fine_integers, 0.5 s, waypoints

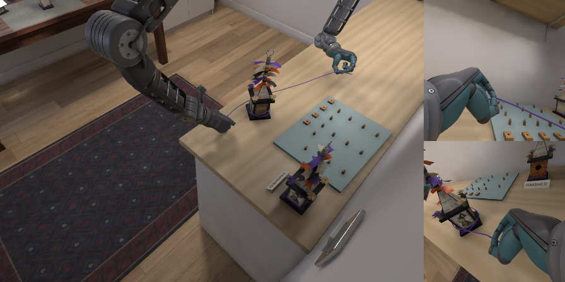R 134 -225 840, -32 68 -66, 95 23 -22, 0, tips 18 39 106, 20 49 107, 7 45 63, -11 43 56. L 343 255 917, 49 -75 -44, -81 -20 -56, 0, tips 17 -39 106, 20 -48 107, 7 -45 63, -10 -43 56. Base. Camera 605 -775 1612, -44 44 -79, 70 72 1
13407,-22456,83996,-15291,-17605,-4222,0,1825,3910,10613,1963,4863,10681,682,4489,6306,-1076,4272,5573,34291,25503,91659,17080,-18724,15567,0,1677,-3891,10595,1963,-4828,10708,669,-4462,6267,-1008,-4302,5589,0,0,0

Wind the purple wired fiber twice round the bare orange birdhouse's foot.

13551,-22595,83996,-15475,-17405,-4444,0,1865,4610,10191,2166,4134,10224,679,4496,6307,-1079,4274,5566,34443,24798,93259,16798,-18803,14918,75,1820,-4753,10173,2119,-4122,10201,667,-4468,6266,-1007,-4310,5591,-15,-19,0
